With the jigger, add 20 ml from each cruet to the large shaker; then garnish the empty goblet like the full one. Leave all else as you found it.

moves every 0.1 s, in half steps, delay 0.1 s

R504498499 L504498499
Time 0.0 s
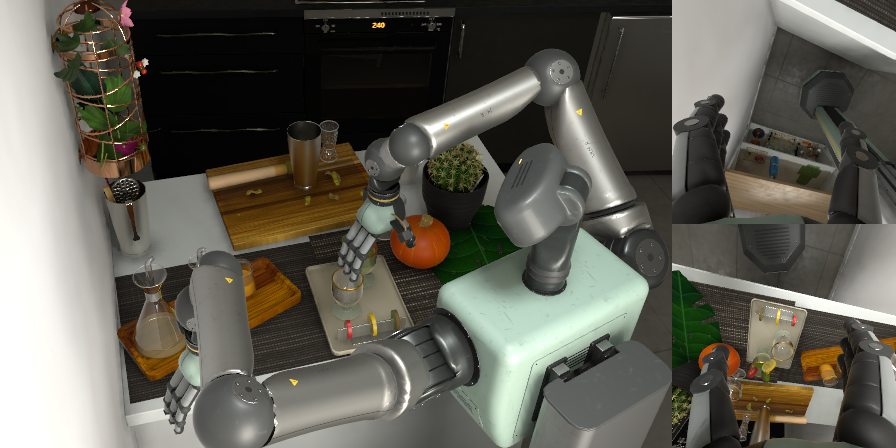C542 R524778534500600500415500448126t500425645i523574647m500574647r477574647e597689553 L450795459500600500586500552126t500576645i523426647m500426647r477426647e472711390

B501500505
B502499517
B504498533
B505498547
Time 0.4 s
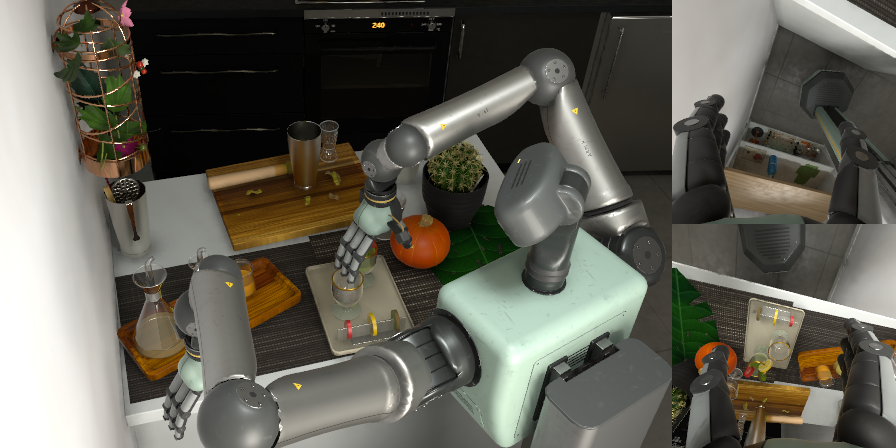C542 R522778533500600500417500445126t500425645i523574647m500574647r477574647e595689554 L450795455500600500584500554126t500576645i523426647m500426647r477426647e473711388

B507497559
B508497566
B509497569
B508497569
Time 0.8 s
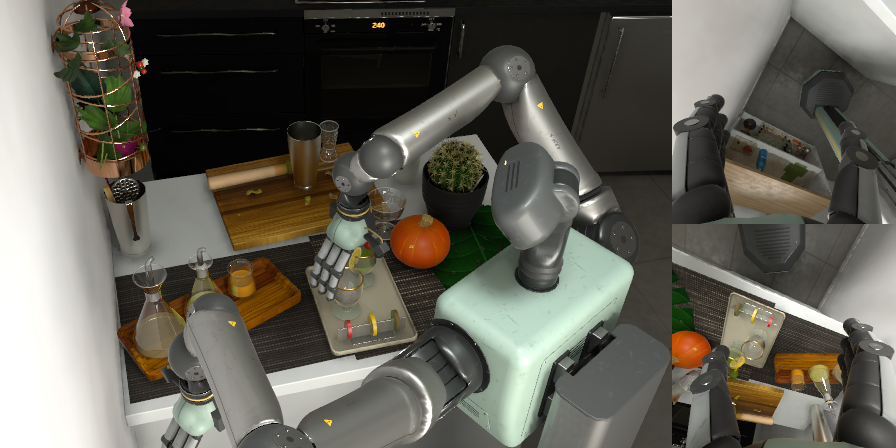C542 R508778522500600500428500431126t500425645i523574647m500574647r477574647e578689556 L451795433500600500573500569126t500576645i523426647m500426647r477426647e486711373

B507497561
B506498553
B505498540
B503499523
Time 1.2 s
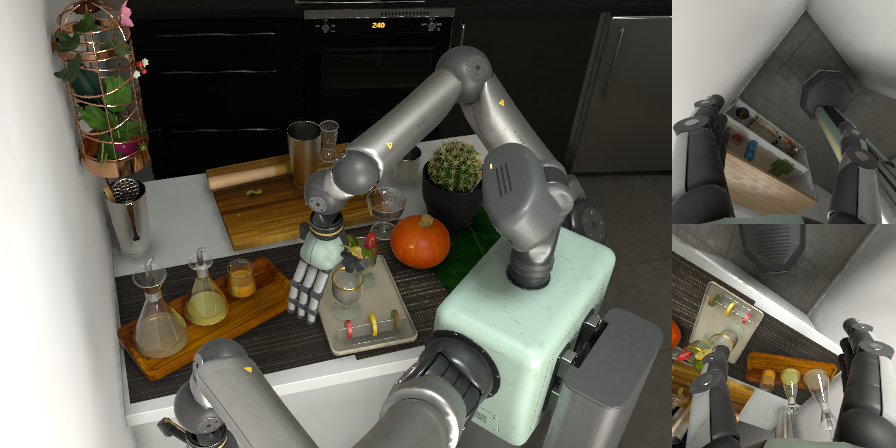C542 R497778510500600500441500419126t500425645i523574647m500574647r477574647e559689555 L457795412500600500560500580126t500576645i523426647m500426647r477426647e502711358

hold
hold
hold
hold
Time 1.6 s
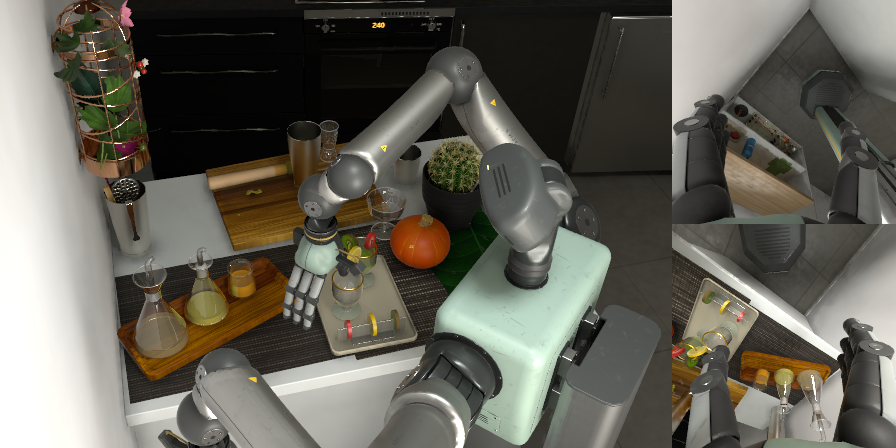C542 R496778508500600500443500418126t500425645i523574647m500574647r477574647e555689554 L458795409500600500558500582126t500576645i523426647m500426647r477426647e506711355

hold
hold
hold
hold
R508504536503502503500t500501500i500499500m500499500r500499500 L501502521507488493500t500499500i500501500m500501500r500501500e490488512
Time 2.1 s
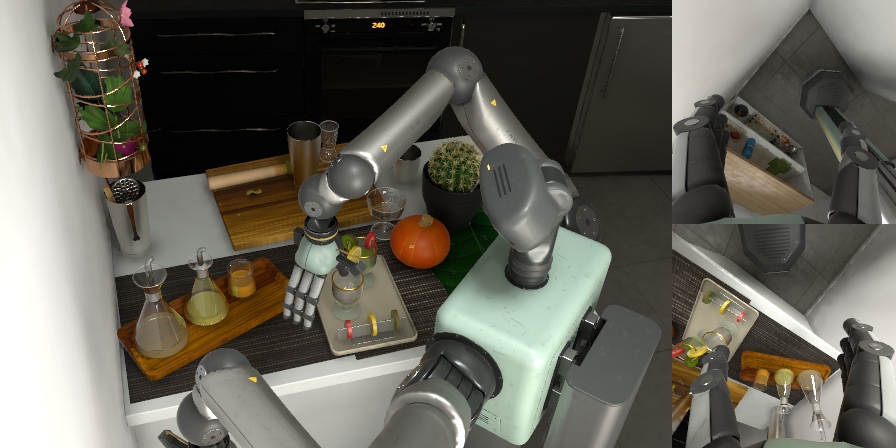C542 R496778508500600500443500418126t500425645i523574647m500574647r477574647e555689554 L458795409500600500558500582126t500576645i523426647m500426647r477426647e506711355

R513508573505502506500t500504500i500496500m500496500r500496500 L497506544516476488500t500495500i500505500m500505500r500505500e484478521
R516510588507502507500t500507500i500492500m500492500r500492500 L495506554519470485500t500492500i500508500m500508500r500508500e479486519
R516512588508502509500t500510500i500491500m500491500r500491500 L495504554519470485500t500490500i500510500m500510500r500510500e474512507
R515512584508504509500t500510500i500490500m500490500r500490500 L495506551520470484500t500490500i500510500m500510500r500510500e470536497
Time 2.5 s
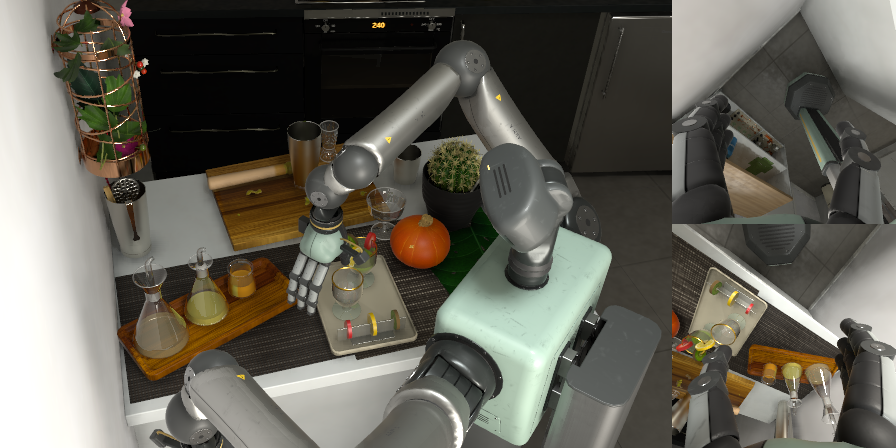C542 R497780520497600503442501419122t500429645i523569647m500569647r477569647e560689561 L457797416507599509545489589122t500571645i523431647m500431647r477431647e503708358

R514510583507504507500t500509500i500490500m500490500r500490500 L494508546520470484500t500491500i500510500m500510500r500510500e472542493
R514508583507504507500t500507499i500489499m500489499r500489499 L494510546519470485500t500493500i500510500m500510500r500510500
R515510584508502509500t500506499i500489499m500489499r500489499 L497508549519470485500t500494500i500511500m500511500r500511500
R515512584510502507500t500506500i500489500m500489500r500489500 L498506551519472485500t500494500i500511500m500511500r500511500
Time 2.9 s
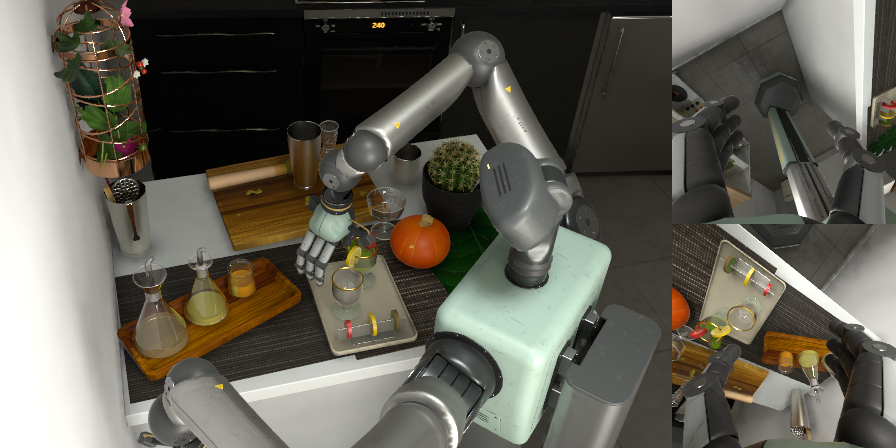C542 R500782539491599509440502420099t500440646i523556647m500556647r477556647e568690571 L455798427515595526522471593099t500560646i523444647m500444647r477444647e498716357

R515512584508504506500t500507499i500490500m500490500r500490500 L498506551518472484500t500493499i500511500m500511500r500511500
R513510585507504507500t500508499i500489500m500489500r500489500e536508530 L495508551519470485500t500492499i500511500m500511500r500511500
R513510585508502509500t500509500i500495500m500495500r500495500e537508528 L497510549519470485500t500491500i500505500m500505500r500505500
R515510584508502509500t500510500i500495500m500495500r500495500e536512530 L497508549519470485500t500491500i500505500m500505500r500505500
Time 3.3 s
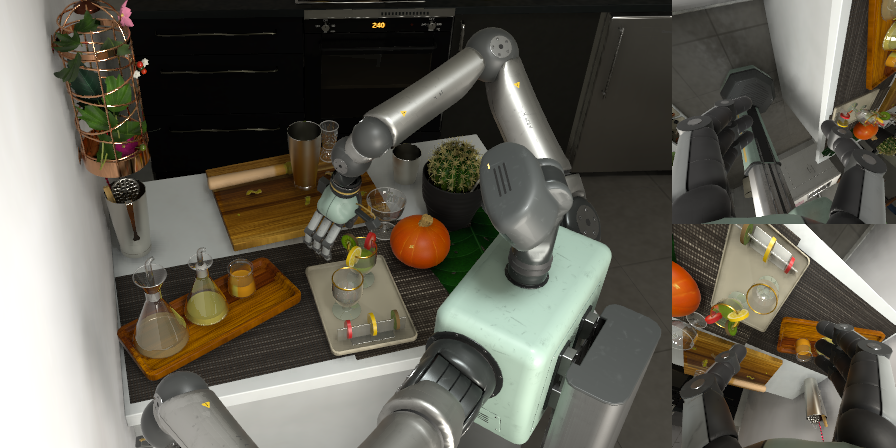C542 R502785557486598514438503422078t500447645i523543646m500543646r477543646e576692579 L454800439519589542497457590078t500553645i523457647m500457647r477457647e494726355

R515510581507504507500t500510500i500497500m500497500r500497500e533516530 L497508549519472485500t500490500i500504500m500504500r500504500
R515510584507504507500t500501500i500499500m500499500r500499500e533518527 L498508551519472485500t500495500i500500499m500500499r500500499
R513510585510504507500t500508500i500493500m500493500r500493500 L498508551519470485500t500496499i500504499m500504499r500504499
R513510585510504507500t500502500i500499500m500499500r500499500 L496508552519470485500t500499500i500501500m500501500r500501500
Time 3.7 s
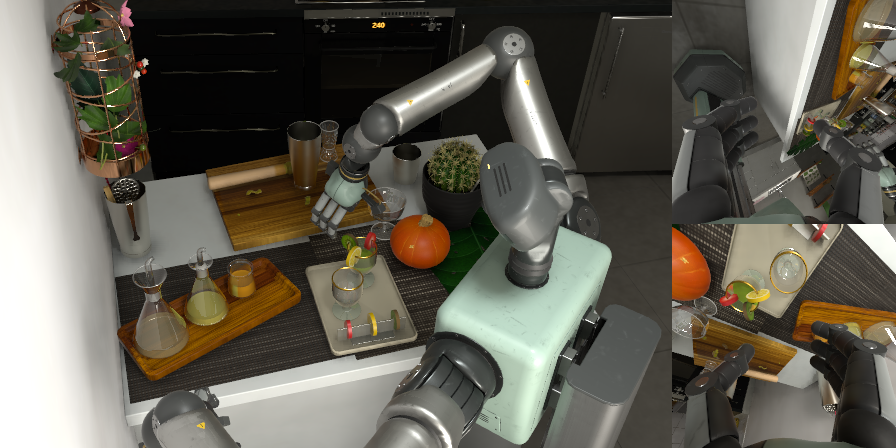C542 R505788576481596520436503423065t500456645i523539646m500539646r477539646e585695585 L453802450518579558472447580064t500544645i523462647m500462647r477462647e493733354

R514512583508502509500t500505500e531532534 L496508552520472484500t500497500
R513512585508502509500e534542540 L498510554520470484500t500495499i500502500m500502500r500502500
R513512585508504509500i500501500m500501500r500501500 L498510557520470484500t500488498i500506499m500506499r500506499
R512510584507504507500e531540531 L499510558519472485500t500498500i500500501m500500501r500500501
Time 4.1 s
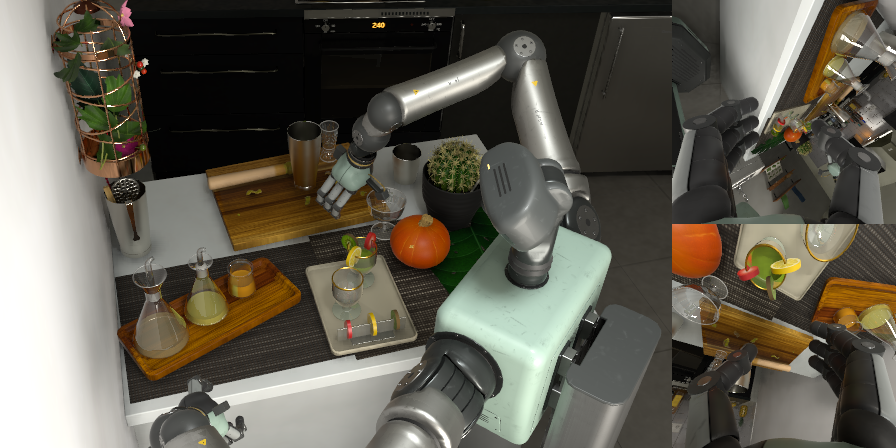C542 R507790595476594526434504425060t500460645i523537646m500537646r477537646e593702593 L451804462512568572449442563060t500541645i523463646m500463646r477463646e493737353

R514510583507502507500e531546531 L499510558520472484500i500498501m500498501r500498501
R513512585508504509500e533550530 L496512561520472484500
R515512587510504507500e530550527 L497512562520472484500i500499500m500499500r500499500
R513510585510504507500e529544522 L499512564523472484500
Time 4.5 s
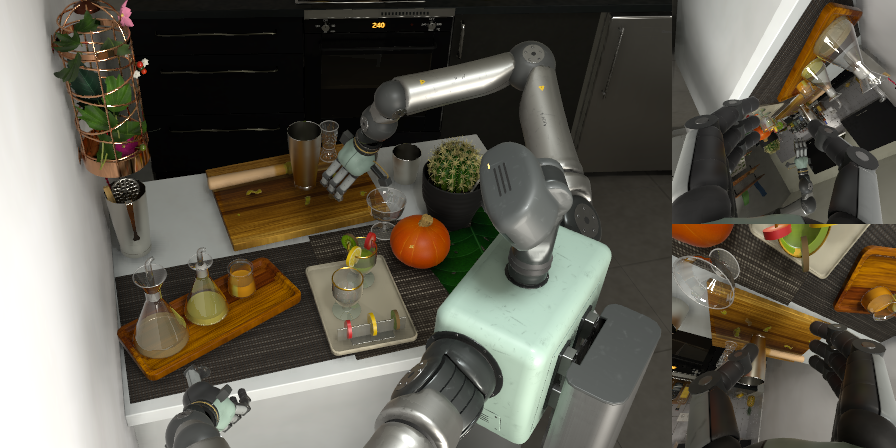C542 R509793613472591531432504427059t500461645i523537646m500537646r477537646e600712599 L450807475504555583430442542056t500538645i523464647m500464647r477464647e489744354

R512510584508502509500e527546521 L499514566522472483500
R512512581508502509500e528544518 L499512566520474484500
R514516583509504510500e525544515 L500512568522474483500
R514516580511506512500e526546514 L499514566522474483500
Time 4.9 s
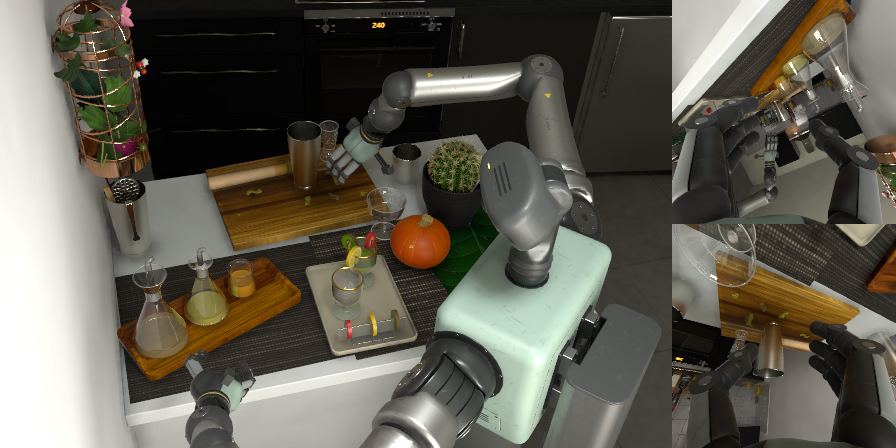C542 R511796632468587537430505428059t500461645i523537646m500537646r477537646e607721604 L448809490493541591417447517057t500538645i523463647m500463647r477463647e484755358

R515520581514506512500e526542511 L499516569522474483500
R514522580515506513500e528532507 L499514569523474484500
R512526576515506516500 L499512569522474485500
R512530576518506519500 L499514569522472483500
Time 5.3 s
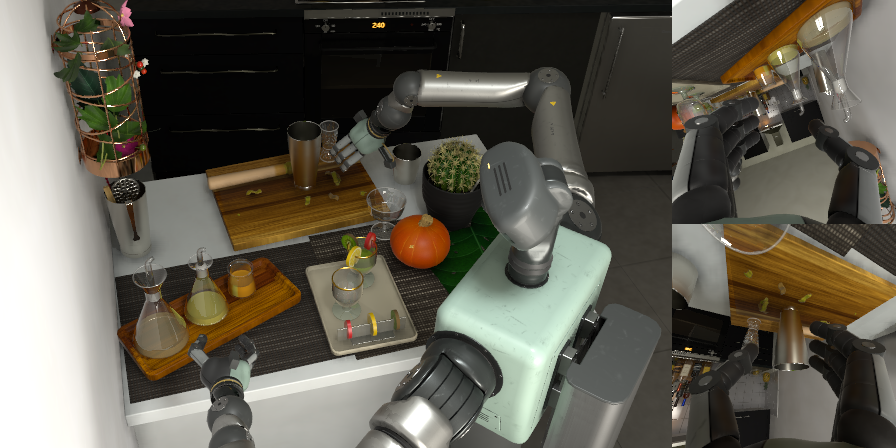C542 R514801650463581546427505432059t500461645i523537646m500537646r477537646e613730606 L447812505480527594409458493057t500538645i523463647m500463647r477463647e480772366

R512534576519508521500 L500514571522474483500
R511536574520508522500e524550505 L500514571522474483500
R513538573520508522500 L499512569522474483500
R510540570520508522500 L499512569522474483500
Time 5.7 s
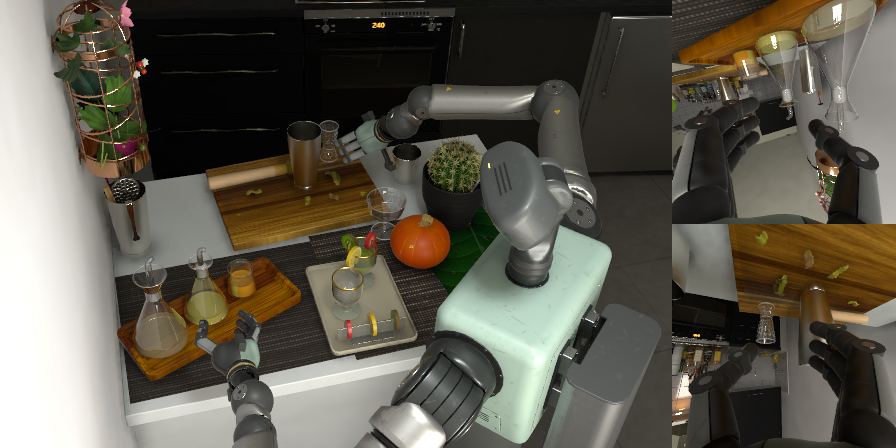C542 R516808667455568558423503437059t500461645i523537646m500537646r477537646e619739607 L446815521465516592408474469057t500538645i523463647m500463647r477463647e480793379

R506536568519508521500 L501512569520474484500
R496534561515506516500 L500510559519476485500
R488530549511502512500e467534506 L499508547515482489500e517540545
R482526536 L500506533512488492500e515534554
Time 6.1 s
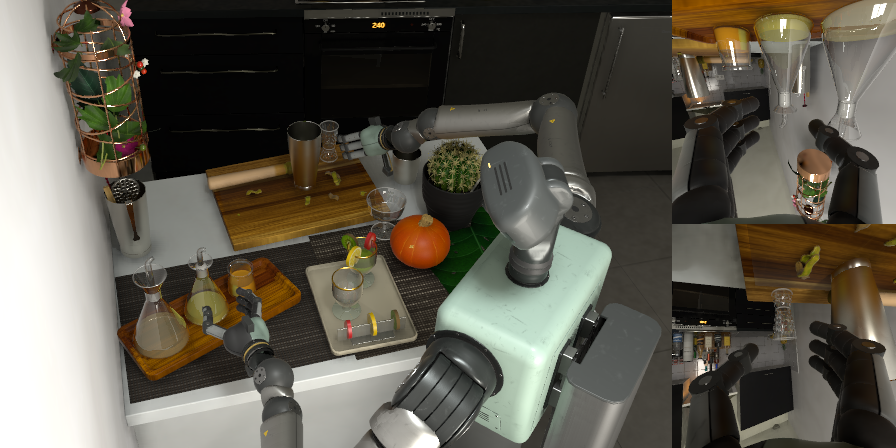C542 R517816683451553569419501442059t500461645i523537646m500537646r477537646e619746608 L445817536449507586414492450057t500538645i523463647m500463647r477463647e485811397

R479520525 L499502523509490495500
R482510513501500501500 L500502511504494496500
R488504508 L500496503503496497500
R494502503
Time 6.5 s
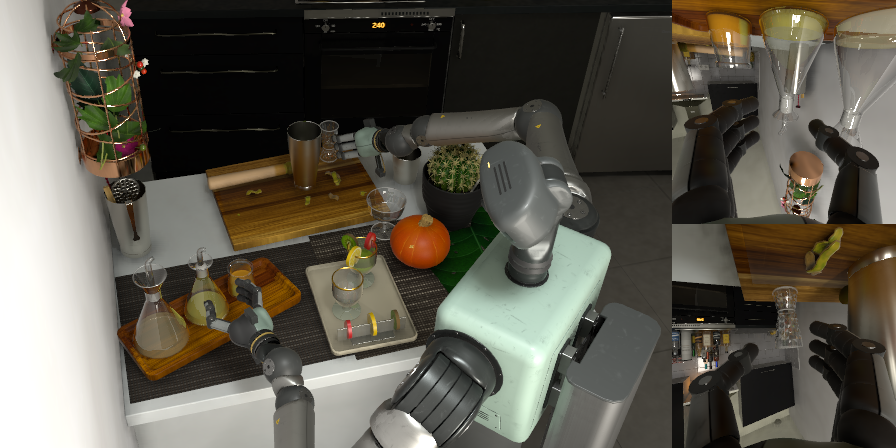C542 R513821690450550570419500442059t500461645i523537646m500537646r477537646e613751609 L444819542444505583417499444057t500538645i523463647m500463647r477463647e488817405

R497500500 L501498499
hold
hold
hold
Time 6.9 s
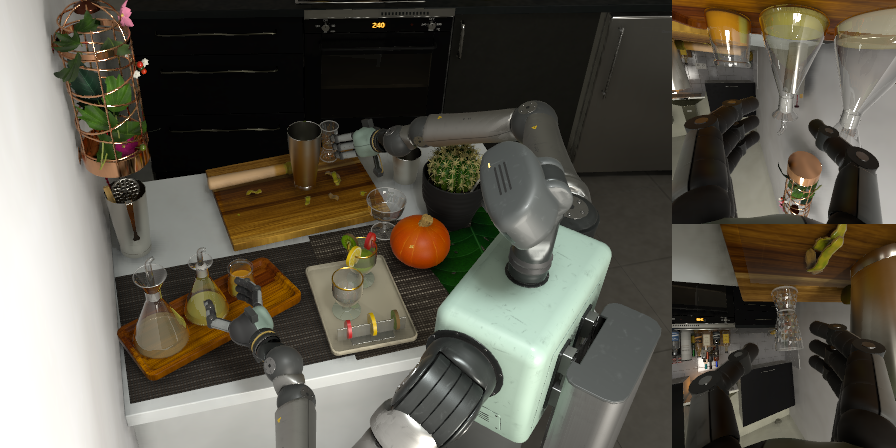C542 R512822691450550570419500442059t500461645i523537646m500537646r477537646e611751609 L444818542443505582418500443057t500538645i523463647m500463647r477463647e488817406

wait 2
R502496496 L500498494
R502494493 L502496493
hold
R502494496
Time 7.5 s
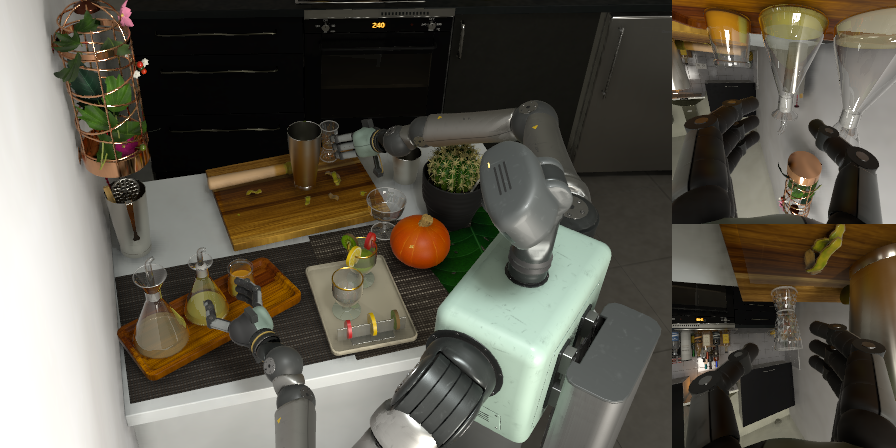C542 R512822691450550570419500442059t500461645i523537646m500537646r477537646e611751609 L444818541443505582418500443057t500538645i523463647m500463647r477463647e488817406

hold
hold
R487510512 L484500515
R473524527 L469502534501500501500
R465532532 L463502542
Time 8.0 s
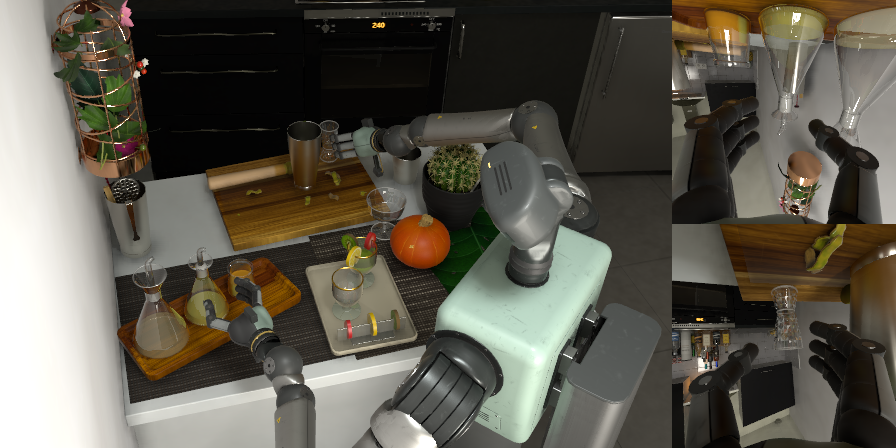C542 R512822692450550570419500442059t500461645i523537646m500537646r477537646e609752609 L443818543443505582418500443057t500538645i523463647m500463647r477463647e488817407

R467530533501500499500 L466502540
R473524530 L470498536
R478518526 L476498533
R482514522 L480500529
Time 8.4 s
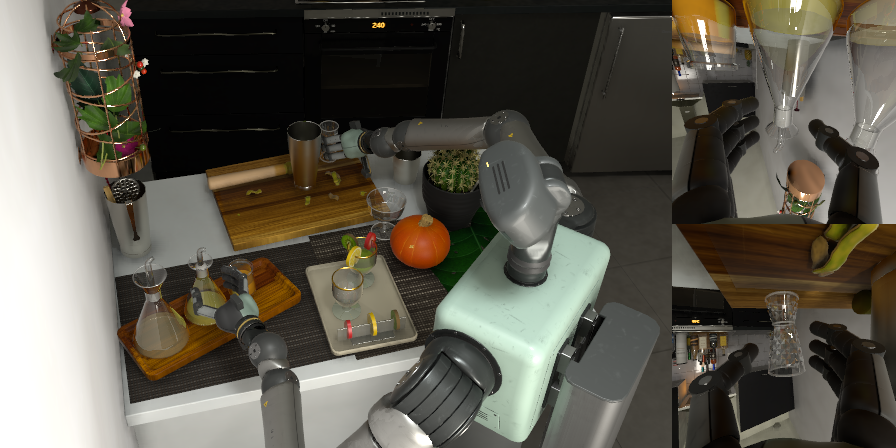C542 R504829700450550570419500442059t500461645i523537646m500537646r477537646e596758608 L435819552443504582418500443057t500538645i523463647m500463647r477463647e486817417

R485512519 L482500525
R487510515 L485500519
R490508509 L488498514
hold
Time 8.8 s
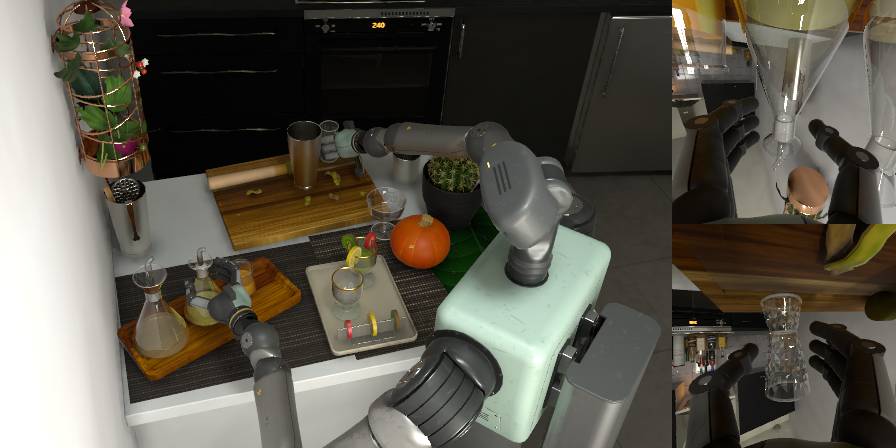C542 R501833705450550570419500442059t500461645i523537646m500537646r477537646e586764605 L431819559443504582418500443057t500538645i523463647m500463647r477463647e485817423

L500498497
hold
R502494496t500502500i500498500m500498500r500498500 Lt500498500i500502500m500502500r500502500
Rt500505500i500495500m500495500r500495500 L500498497t500495500i500505500m500505500r500505500
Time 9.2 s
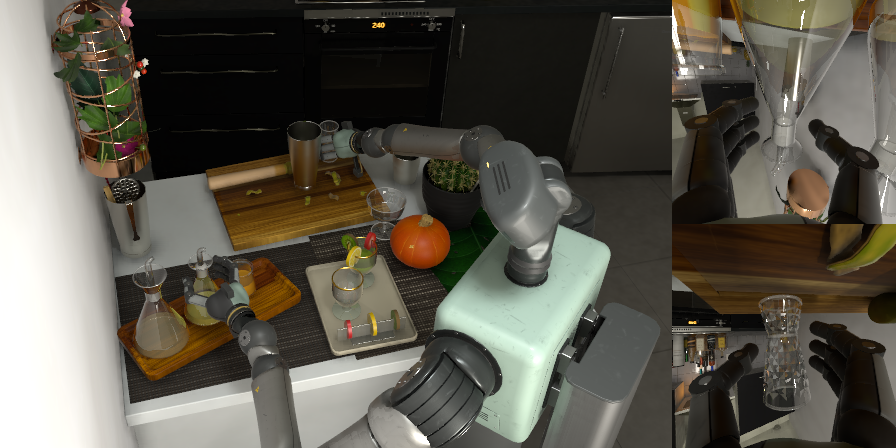C542 R500834706450550571419500442059t500461645i523537646m500537646r477537646e584765604 L430819559443504582418500443057t500538645i523463647m500463647r477463647e484817424

R500498497
Rt500505500i500495500m500495500r500495500 Lt500495500i500506500m500506500r500506500
Rt500505500i500495500m500495500r500495500 Lt500495500i500506500m500506500r500506500
Rt500505500i500495500m500495500r500495500 Lt500495500i500506500m500506500r500506500
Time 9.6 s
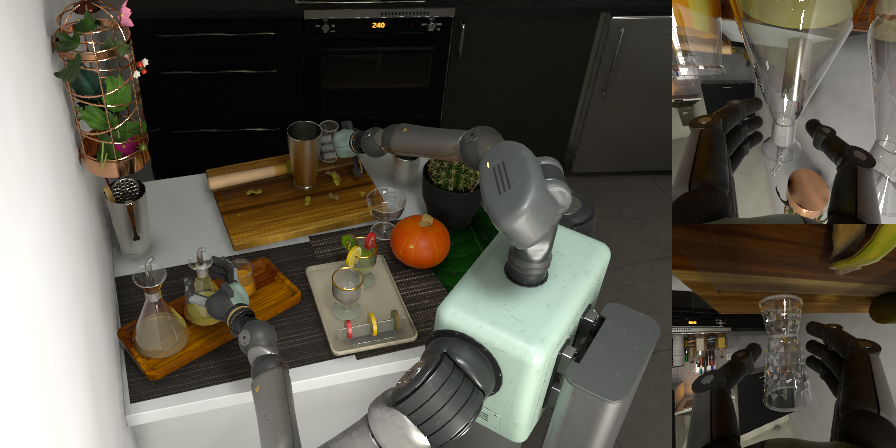C542 R500834707450550571419500442050t500465645i523533646m500533646r477533646e584765604 L430819560443504582418500443048t500534645i523468647m500468647r477468647e484817425

Rt500505500i500495500m500495500r500495500 Lt500495500i500506500m500506500r500506500
Rt500505500i500495500m500495500r500495500 Lt500495500i500506500m500506500r500506500
Rt500505500i500495500m500495500r500495500 Lt500495500i500502500m500506500r500506500
Rt500506500i500495500m500495500r500495500 Lt500495500m500506499r500506499
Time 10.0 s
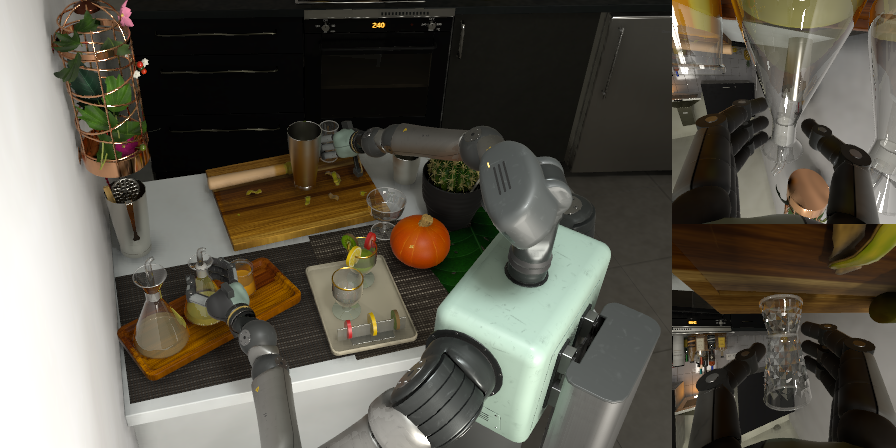C542 R500834707450550571418500442039t500470645i523527646m500527647r477527646e584765604 L430819560443504582418500443036t500529645i523474647m500475647r477475647e484817425

Rt500505500i500495500m500499500r500495500 Lt500495500i500500499m500506499r500506499
Rt500500499i500495500m500501500r500501500 Lt500499500m500506500r500501499
Rt500504499i500499500m500498500r500498500 Lm500502500
Rt500510497i500497499m500494499r500495499 Lt500493498i500505499m500502499r500504499
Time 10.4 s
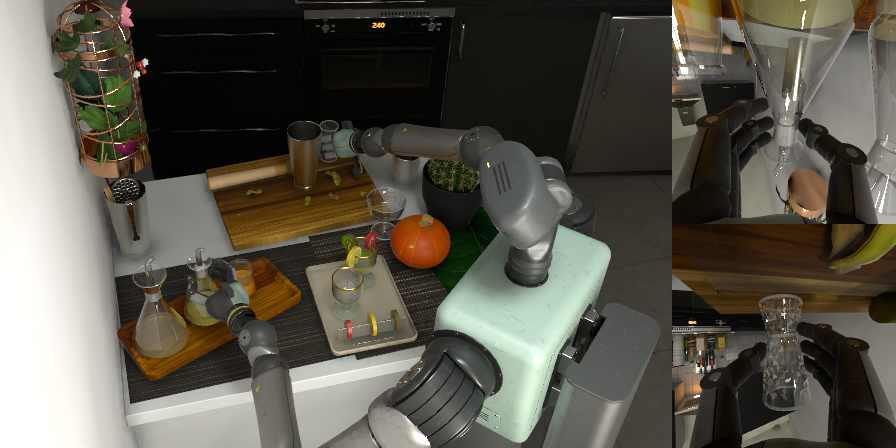C542 R500834707450550571419500442036t500472645i523523647m500526647r477525647e584765604 L430819559443504582418500443027t500526645i523474647m500481647r477478647e484817425

Rt500517495i500494498m500491498r500491498 Lt500487496i500508499m500505498r500507499
Rt500518494i500492497m500491497r500491497 Lt500482494i500510498m500508497r500510498
R500492494i500491497m500490497r500490497 L500494497r500509497
R502472493 L500474497i500510497m500509497r500510497
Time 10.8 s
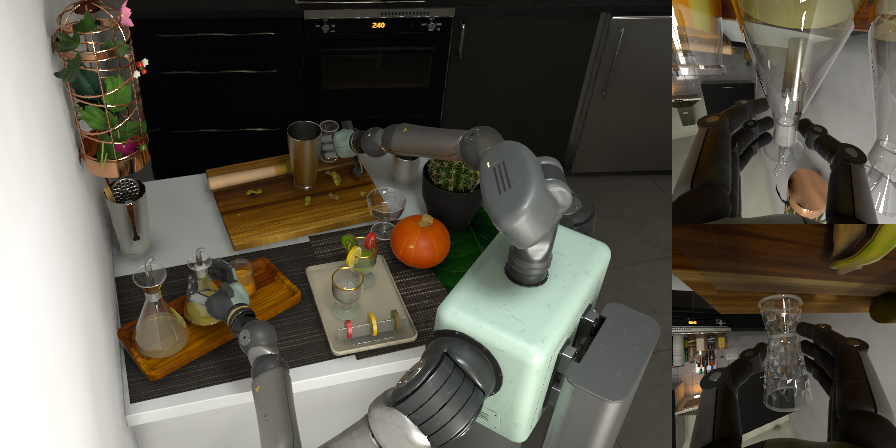C542 R500834707450550571418500442033t500475645i523522646m500525647r477524647e584765604 L430819560443504582418500443025t500524645i523476647m500481647r477479647e484817425

R505450493i500492498e511466509 L500452497
R512438486500496500500r500492498 L500442500501500504500r500509497
R521438473500490500500 L500448503500500508500
R533444459500484500500 L501458513498502515500
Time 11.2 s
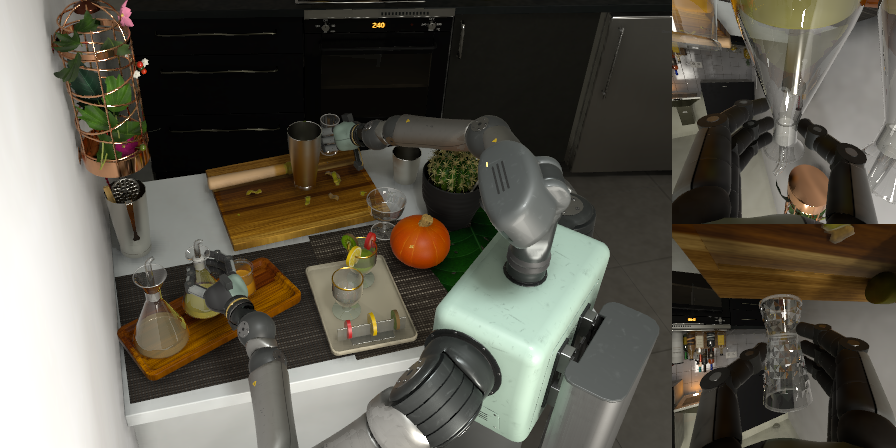C542 R500826705449550570419500441032t500475645i523522646m500525647r477523646e589758606 L430812560443504582418499443025t500524645i523476647m500482646r477480647e482815424

R539450445500480500500 L499468523498502524500
R541454438500478500500 L495478529497502530500
R537456434500478500500 L493484534496502534500
R526460430500478500500e570480496 L496486534496502537500
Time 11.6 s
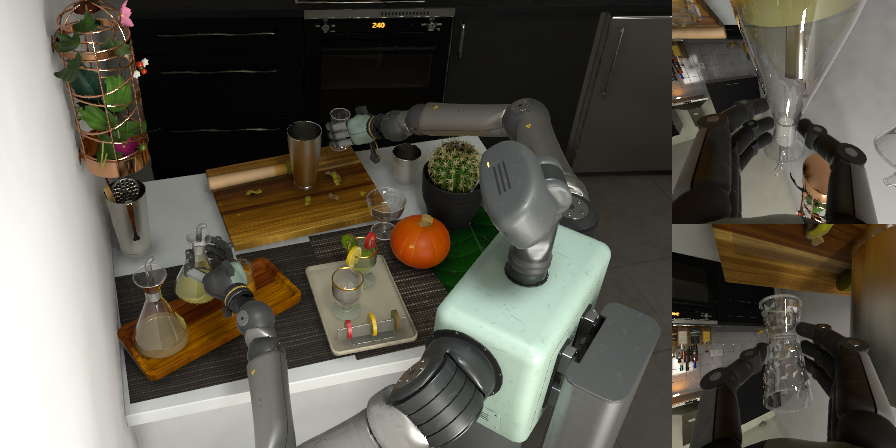C542 R508815695440550563428501431032t500475645i523522646m500525647r477523646e609749609 L429805565444496583419485444025t500524645i523476647m500482646r477480647e480813429

R516464426499480501500e557484494 L499486534496502537500
R505472422499482501500 L503484536496502534500
R496478416500484500500 L508482536496502537500
R488480416500486500500 L517480536496502537500
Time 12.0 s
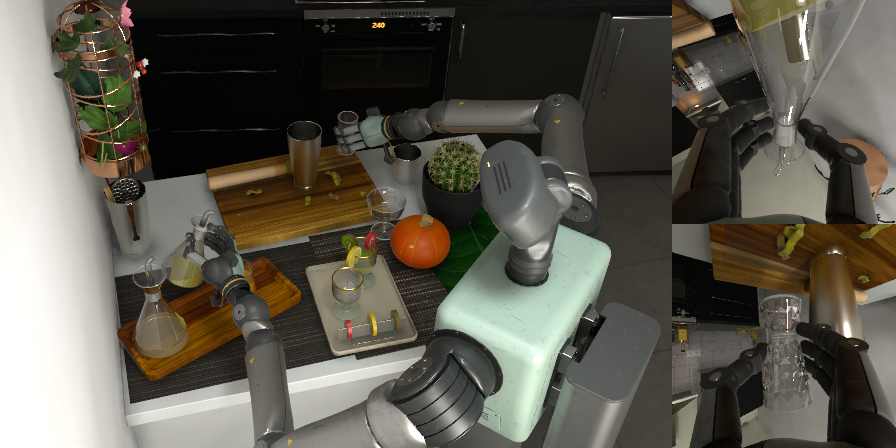C542 R511809680432550553438500421032t500475645i523522646m500525647r477523646e625746607 L429803573447485584425462446025t500524645i523476647m500482646r477480647e479811438

R482484416500488500500 L525478536494502535500
R481486414500488500500 L532472535497502535500
R480486413500488500500 L539472537496502537500
R480488413500488500500e501494499 L548468537496502537500
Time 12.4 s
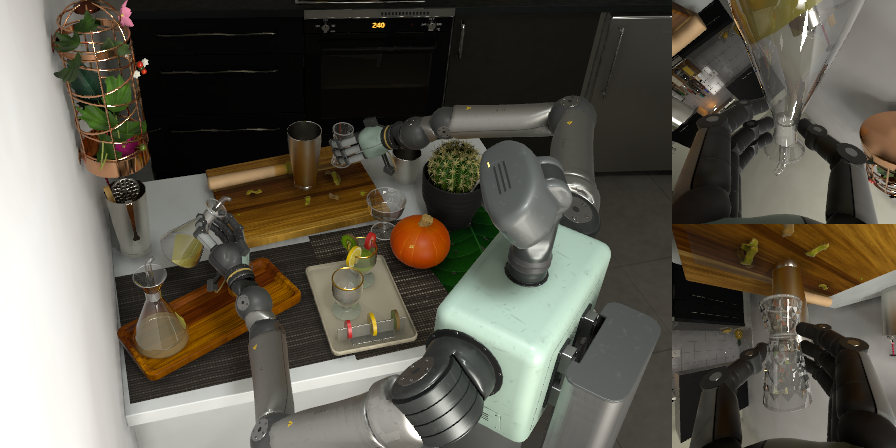C542 R508806662427550547446500416032t500475645i523522646m500525647r477523646e630746606 L434798582454474585437441448025t500524645i523475647m500481646r477480647e479808446

R480486413500488500500e496492501 L555466539496502537500
R480486413500488500500e496496501 L559466538496502537500
R481486414500488500500e491496502 L561464537496502537500
R481488414500488500500e489492502 L562464538494502535500
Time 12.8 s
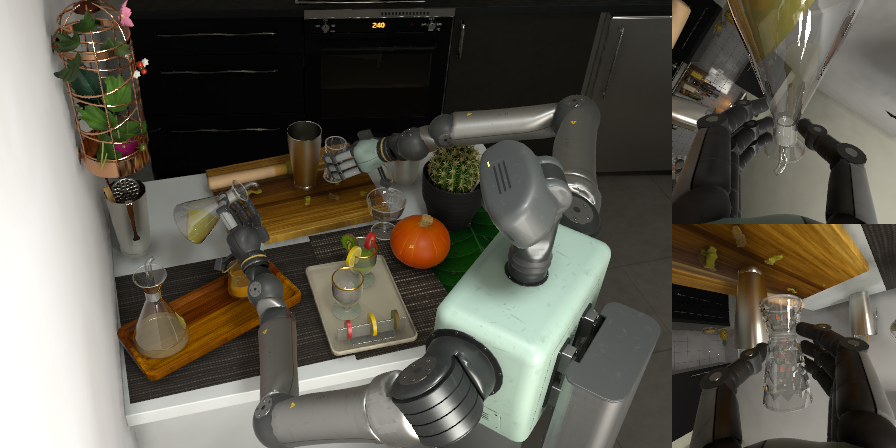C542 R503803643423550540454501411032t500475645i523522646m500525647r477523646e632745605 L445792591464466587455425451025t500524645i523475647m500481646r477480646e480805454

R480486413499488501500 L563462539496502537500
R480486413499488501500 L565462538496502537500
R481486417500488500500 L562464538497502535500
R483488426500488500500 L554468532496502531500
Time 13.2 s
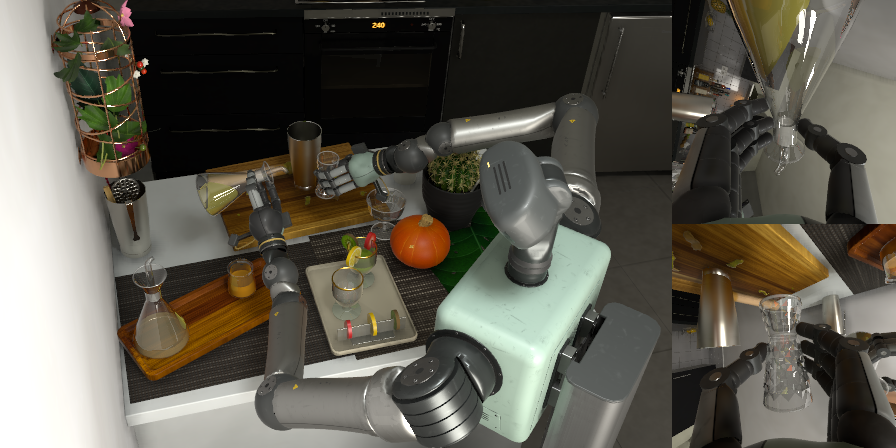C542 R498801625420550533461500408032t500475645i523522646m500525647r477523646e630744606 L459784601474461588476414455025t500524645i523475647m500481646r477480646e480801462

R487490439500490500500 L544474525496502525500
R491492454500494500500 L532480517498502518500
R494494467500496500500 L522486509499502514500
R497496479 L514488503
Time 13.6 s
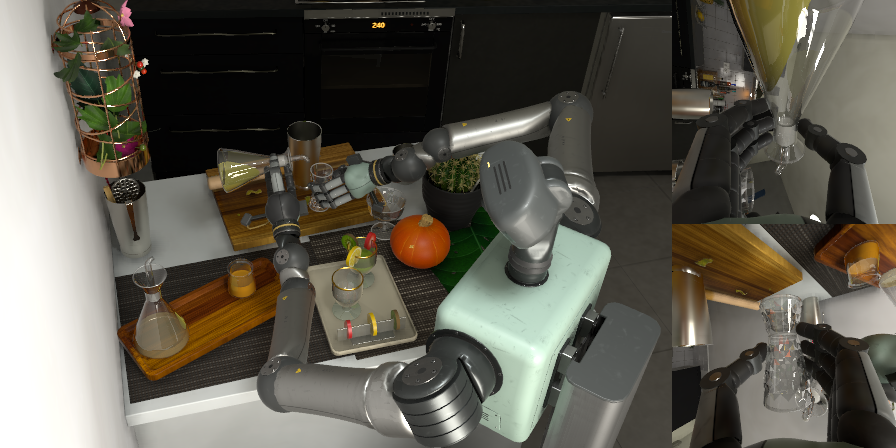C542 R495800613418550528468500405032t500475645i523522646m500525647r477523646e627744606 L469779607483459589492410457025t500524645i523475647m500481646r477480646e481797468

R498496489 L508492500500500506500
hold
hold
hold
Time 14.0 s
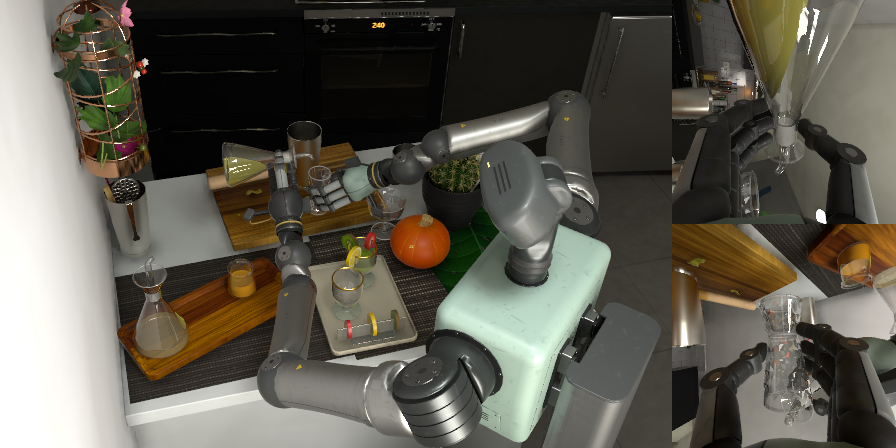C542 R494800610418550527469500405032t500475645i523522646m500525647r477523646e626743606 L471778608485458590496410457025t500524645i523475647m500481646r477480646e481796469

L505492493499500517500
L509488492497500532500
L509484492497498535500i500511497r500507498
L509484492498500537500e481468503
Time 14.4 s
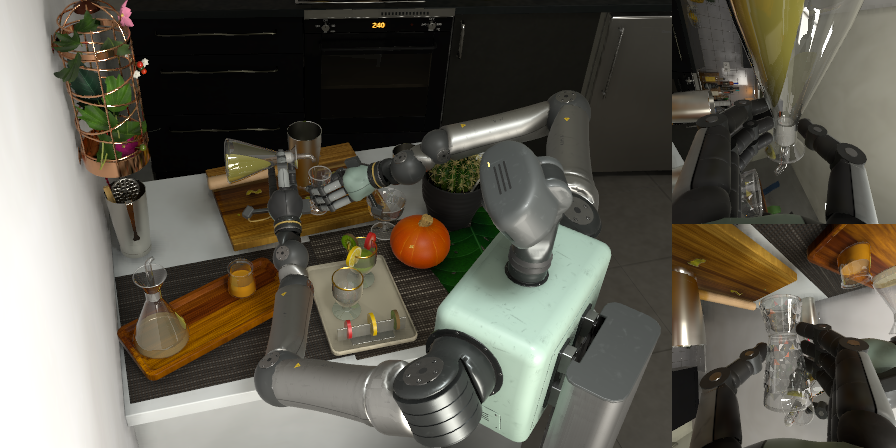C542 R494800610418550527469500405032t500475645i523522646m500525647r477523646e626743606 L472778608489458590506409458025t500524645i523475647m500481646r477480646e479794468

L510484493497500538500
R502496496 L509484495497500538500
L510486496497500532500
L506486495497500527500
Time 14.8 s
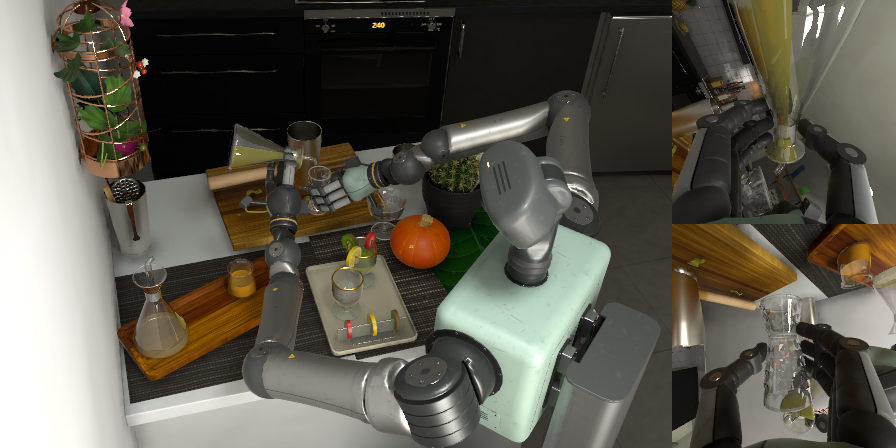C542 R494800610418550527469500405032t500475645i523522646m500525647r477523646e626743606 L474775607500458591531413460025t500524645i523475646m500481646r477480647e475787468

L504488496499500517500
L502492496500500508500
hold
Rt500515496i500491497 L502494496
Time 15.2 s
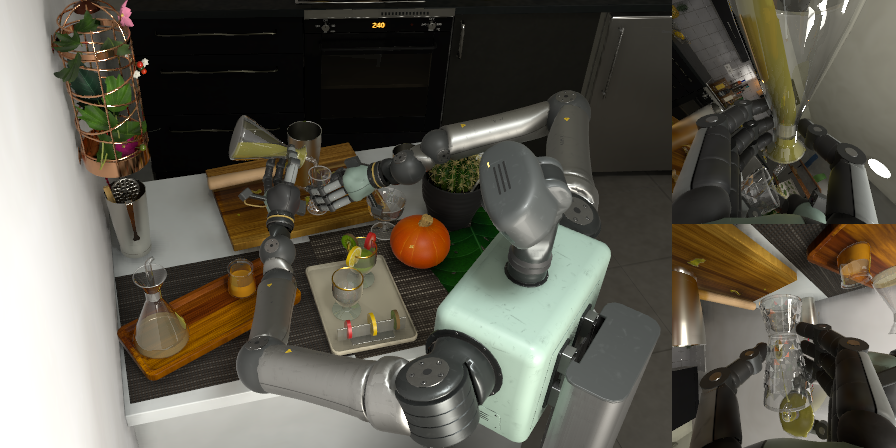C542 R494799610418550527469500405032t500475645i523522646m500525647r477523646e627743606 L475774607505460591542418462025t500524645i523475646m500481646r477480647e473784468

hold
hold
L502496496
hold
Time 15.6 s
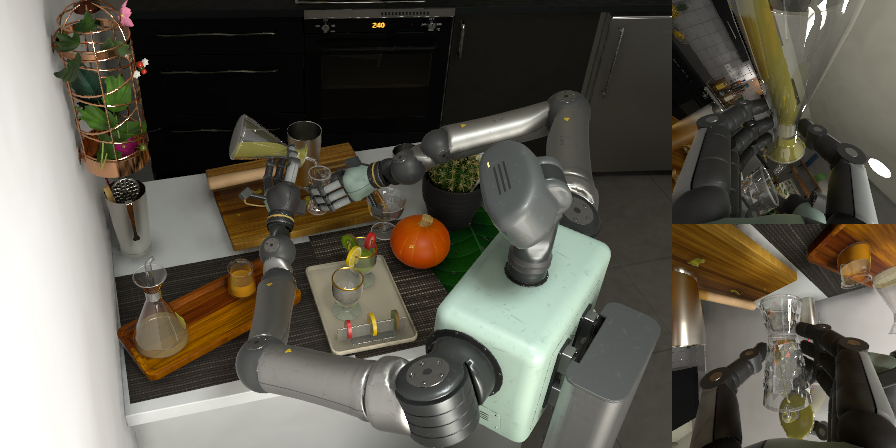C542 R494799610418550527469500405032t500474645i523522646m500524646r477522646e627743606 L475773607505460592542418462025t500524645i523475646m500481646r477480647e473784468

hold
hold
hold
hold
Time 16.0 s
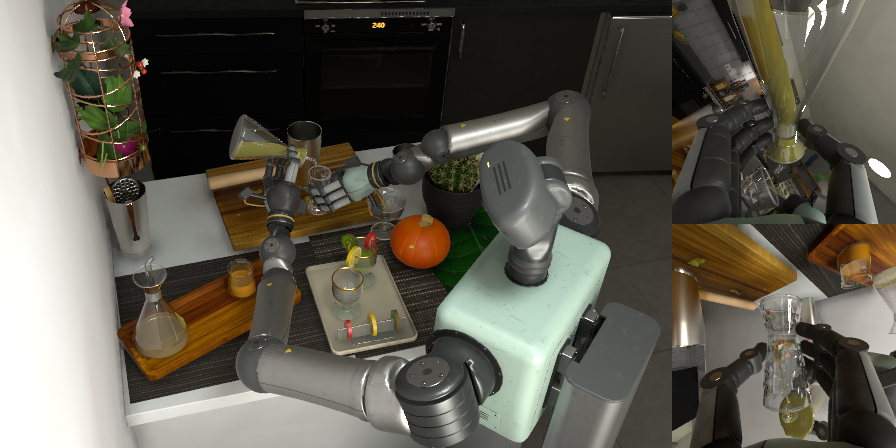C542 R494799610418550527469500405032t500474645i523522646m500524646r477522646e626743606 L475773608505460592542418462025t500524645i523475646m500481646r477480647e473784468

hold
hold
hold
hold
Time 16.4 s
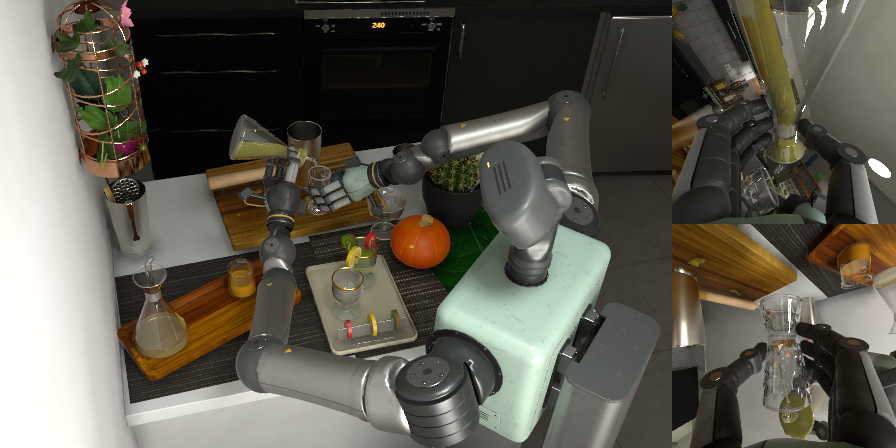C542 R494799610418550527469500405032t500474645i523522646m500524646r477522646e626743606 L475773608505460592542418462025t500524645i523475646m500481646r477480647e473784468

hold
hold
hold
hold
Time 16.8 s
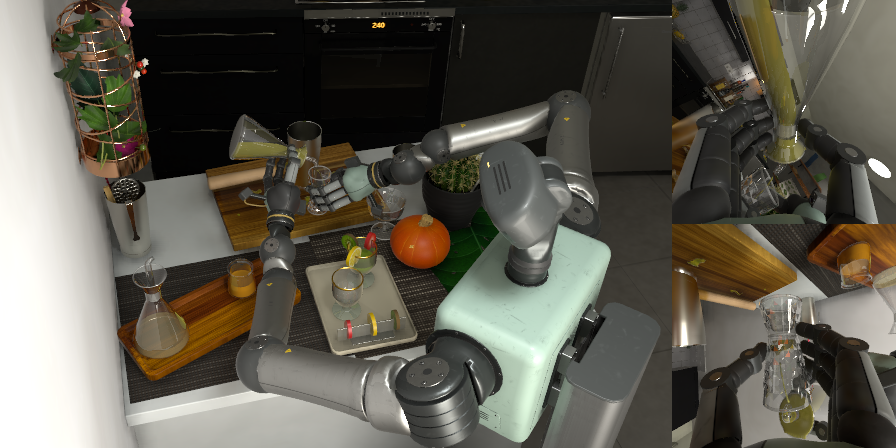C542 R494799610418550527469500405032t500474645i523522646m500524646r477522646e626743606 L475773608505460592542418462025t500524645i523475646m500481646r477480647e473784468

hold
hold
L503494494
hold
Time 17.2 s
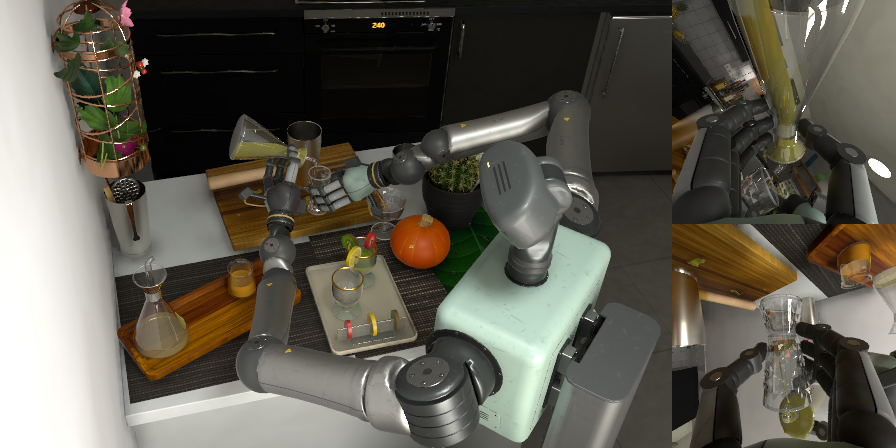C542 R494799610418550527469500405032t500474645i523522646m500524646r477522646e626743606 L475773608505460592542418462025t500524645i523475646m500481646r477480647e473784468

hold
hold
hold
hold
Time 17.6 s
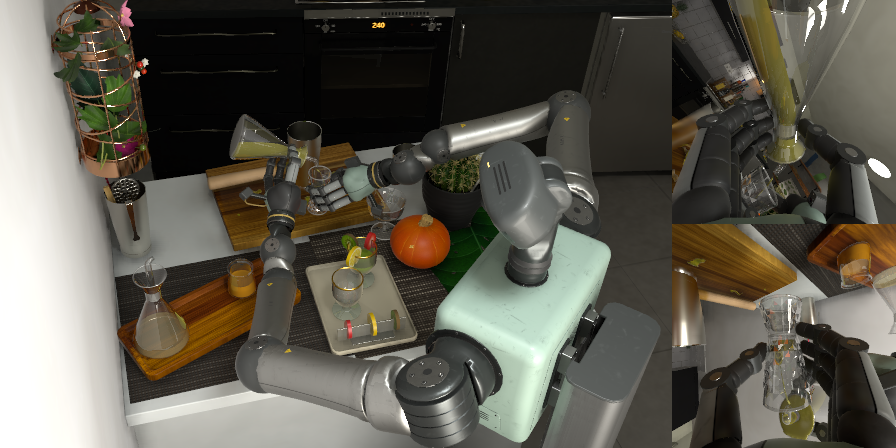C542 R494799610418550527469500405032t500474645i523522646m500524646r477522646e626743606 L475773607505460591542418462025t500524645i523475646m500481646r477480647e472784468

hold
hold
hold
hold
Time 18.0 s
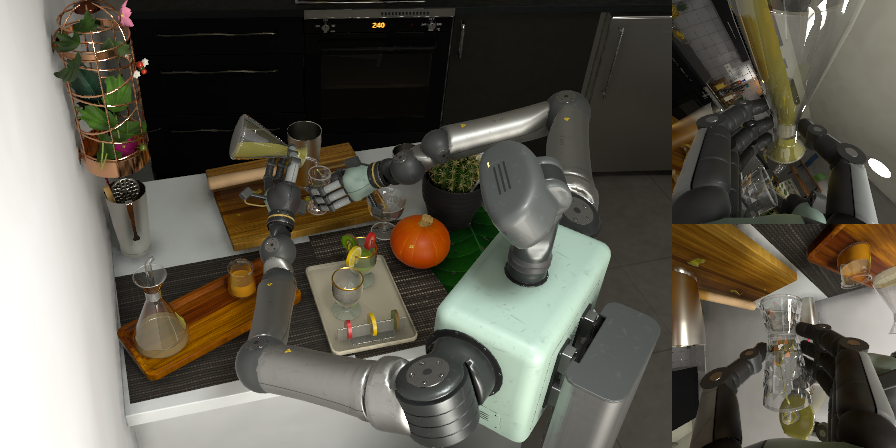C542 R494799610418550527469500405032t500474645i523522646m500524646r477522646e626743606 L475773607505460592542418462025t500524645i523475646m500481646r477480647e472784468

hold
hold
hold
hold
